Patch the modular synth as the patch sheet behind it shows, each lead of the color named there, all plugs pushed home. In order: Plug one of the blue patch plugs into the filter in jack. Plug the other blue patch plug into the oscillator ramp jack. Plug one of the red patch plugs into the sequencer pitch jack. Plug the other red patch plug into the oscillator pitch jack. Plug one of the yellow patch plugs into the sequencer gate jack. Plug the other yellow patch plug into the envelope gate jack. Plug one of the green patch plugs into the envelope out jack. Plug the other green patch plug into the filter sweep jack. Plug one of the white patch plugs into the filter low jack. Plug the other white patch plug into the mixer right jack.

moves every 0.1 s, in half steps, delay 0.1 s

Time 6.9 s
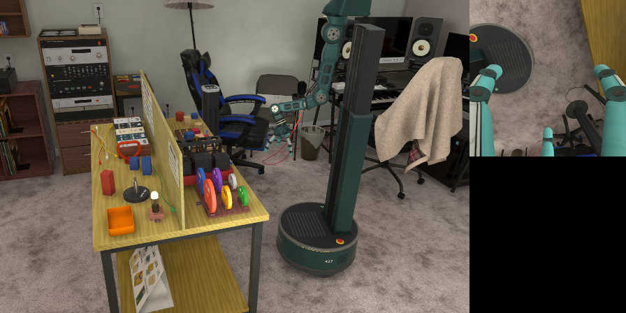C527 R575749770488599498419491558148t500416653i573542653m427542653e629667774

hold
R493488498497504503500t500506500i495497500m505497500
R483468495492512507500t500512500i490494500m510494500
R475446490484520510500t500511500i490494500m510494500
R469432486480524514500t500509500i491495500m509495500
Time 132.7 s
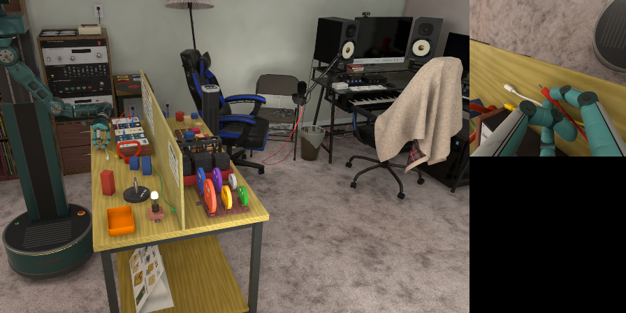C527 R323735741500583445500555583020t500528603i511506650m489507650e263686761

R502494512532502482500
R506498517534502481500
R506498521533504479500
R507498525535504479500
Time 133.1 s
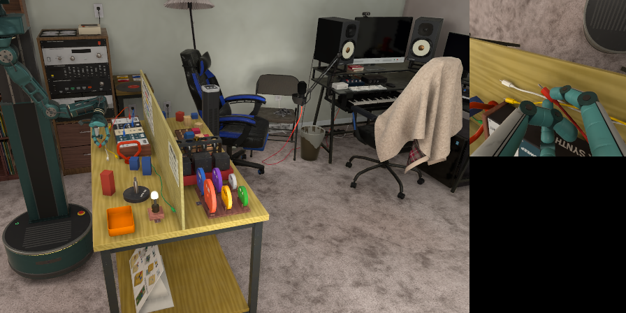C527 R323733744510592463507536593020t500528603i511506650m489507650e258689757

R507496530536504481500
R505492530536504481500
R505488530534504481500
R503486533534504481500
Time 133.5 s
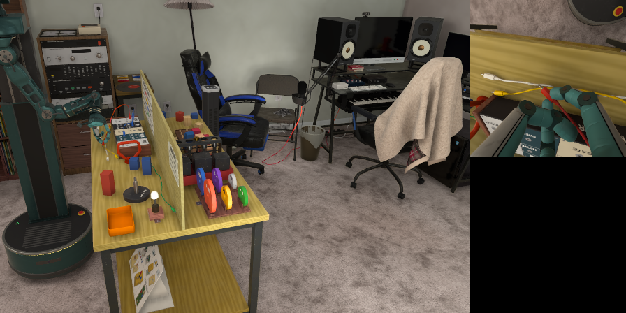C527 R325732751523596486513511599020t500528603i511506650m489507650e253692753

R504480535536506481500
R502478535536506483500
R501474538536506483500
R501472542534506483500
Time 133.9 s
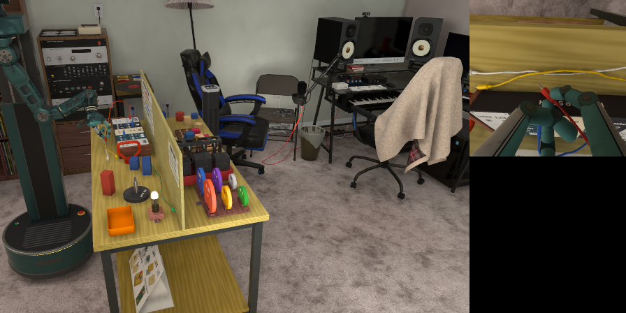C527 R326728758536593509516484597020t500528603i511506650m489507650e249693751

R505468547534508483500
R506468551535508485500
R509468559538508488500
R511470566538510488500
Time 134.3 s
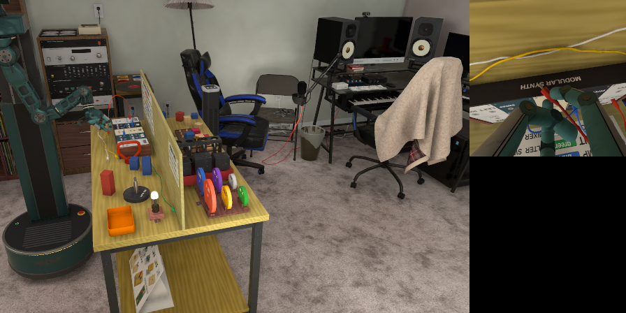C527 R327721768547583529518459589020t500528603i511506650m489507650e246694750

R516474573537512491500
R518482579537514495500
R524490583538514499500
R526498582537514501500
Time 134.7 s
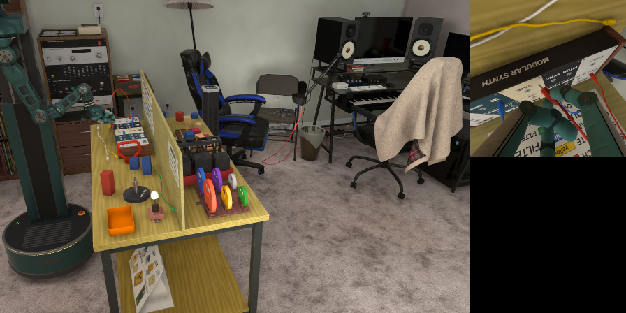C527 R330716784556570544522436574020t500528603i511506650m489507650e247694751

R524508570534514505500
R520514554530512506500
R513518536525510506500
R507516519520508503500
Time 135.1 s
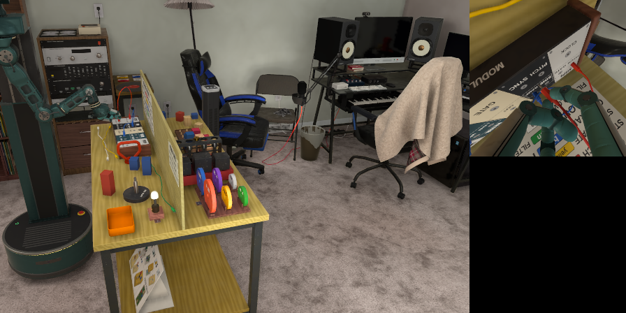C527 R335717799559560554530421554020t500528603i511506650m489507650e250693753

R502510506511504502500
R500504500
hold
hold
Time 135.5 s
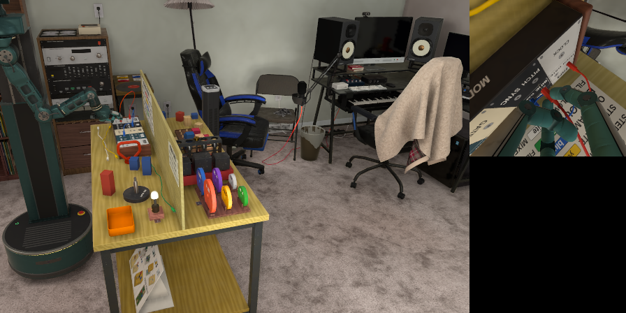C527 R336719801560556558534417545020t500528603i511506650m489507650e250693753

hold
hold
hold
hold
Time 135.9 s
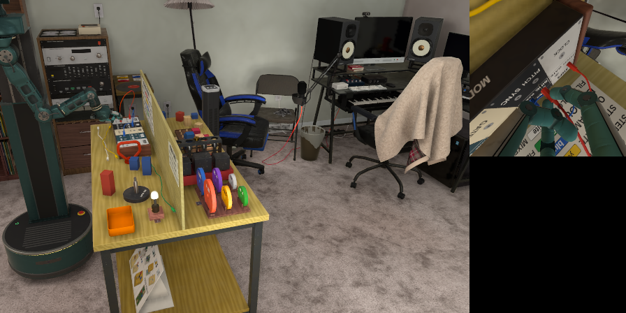C527 R336719801560556558534417545020t500528603i511506650m489507650e250693753

hold
hold
R500506500502500499500
R497512499
R497516499502500499500
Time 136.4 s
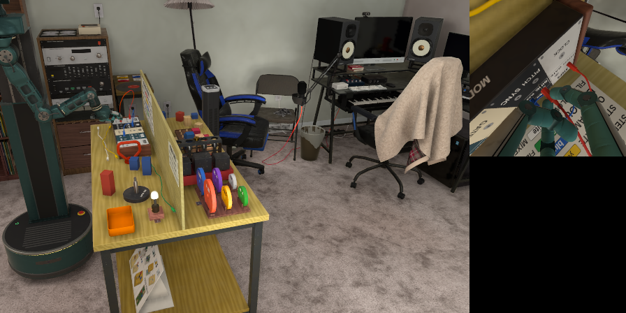C527 R336719801560556558533417545020t500528603i511506650m489507650e249693753

R500514500
R500512500
R500512500
hold
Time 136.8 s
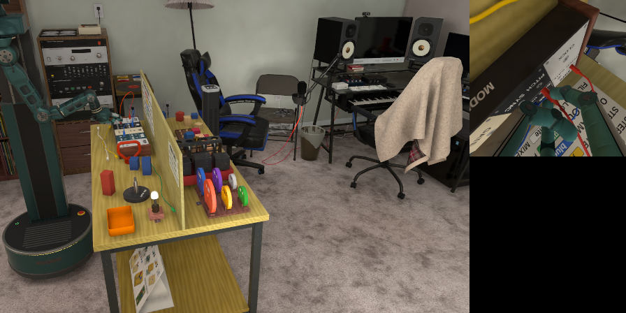C527 R336722801560555558533417544020t500528603i511506650m489507650e248694752

hold
hold
Ri505503499m495503499
Rt500501501i506504499m494504499
Ri506504499m494504499
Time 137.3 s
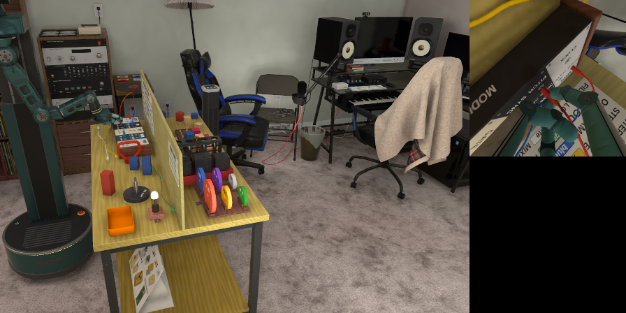C527 R336723801560555558533417544021t500528603i512507650m488507650e248694752

Rt500501502i507504500m493504500
Rt500500502i503502502m498501502
Rt500500502i500500503m501500503
Ri498499502
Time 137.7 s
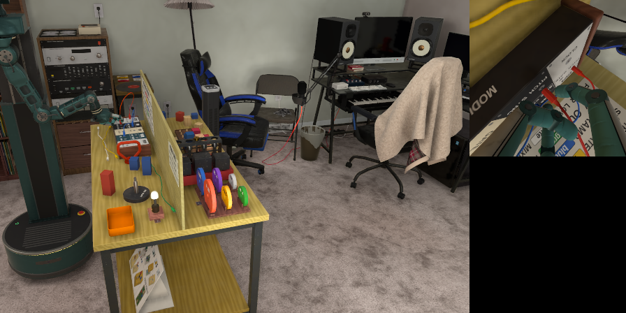C527 R336723801560555558533417544033t500529605i519511650m480511650e248694752

Ri498499501
hold
hold
R503492501
